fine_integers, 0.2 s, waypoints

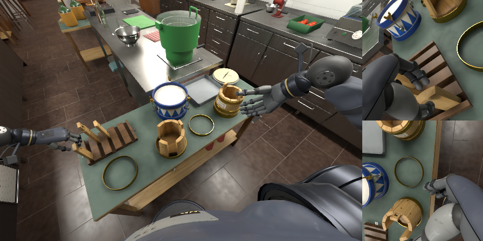R 414 -320 1176, 40 80 -45, 15 -54 -83, 96, tips 15 -12 123, 21 106 124, 4 106 125, -13 107 122, -28 104 102. L 513 403 955, 3 -7 -100, -35 93 -7, 28, tips 15 -26 124, 24 -68 125, 6 -68 126, -10 -40 66, -21 -39 60. Base. Head -14 53. Camera 122 -18 1528, 58 -15 -80, -24 -97 0
41413,-31967,117614,-20720,860,-5253,9600,1495,-1204,12306,2111,10570,12422,395,10638,12531,-1254,10675,12161,-2816,10440,10220,51330,40274,95499,-5614,30752,-1144,2773,1473,-2552,12419,2368,-6815,12512,644,-6835,12566,-978,-3988,6607,-2105,-3896,5962,0,0,0,-2442,9270

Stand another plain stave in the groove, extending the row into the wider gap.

41442,-31996,117585,-20717,863,-5247,9600,1492,-1200,12307,2112,10562,12425,393,10631,12533,-1256,10666,12164,-2816,10434,10224,51342,40283,93986,-5630,30741,-1068,2792,1483,-2561,12420,2366,-6820,12510,636,-6910,12573,-982,-3990,6559,-2082,-3885,5966,2,0,0,-2442,9270
